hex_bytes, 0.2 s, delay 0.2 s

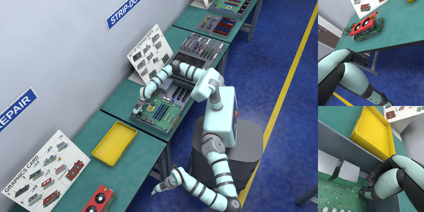R -236 1485 1012, 1 100 1, -79 1 -61, 10, tips 12 24 104, 13 55 105, 5 37 56. L -71 1398 454, 0 100 0, 96 0 29, 81, tips 13 10 103, 18 -89 104, 3 -90 105. Base. Camera 1511, -5 80 59, 100 6 0

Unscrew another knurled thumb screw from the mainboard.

800800800805802CB7DD080080080080080080080180180E7FD7FD803800800800000800800800800800800800800800800800800
